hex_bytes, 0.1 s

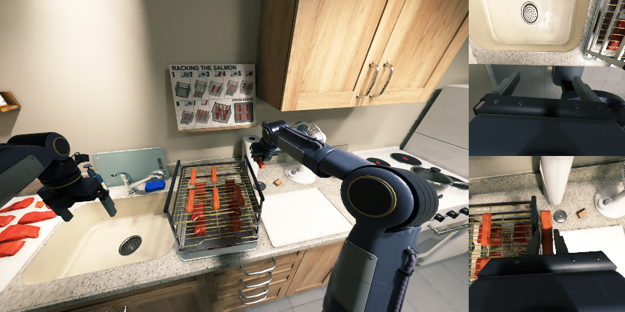R 112 388 596, -10 82 56, 98 0 18, 26. L -428 394 301, 0 100 0, 99 0 14, 110. Base. Head -8 32. Camera 887, 0 53 85, 100 0 0

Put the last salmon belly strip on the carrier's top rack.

8646F383F7F57FF80EC83800800800800800800000800800800800800
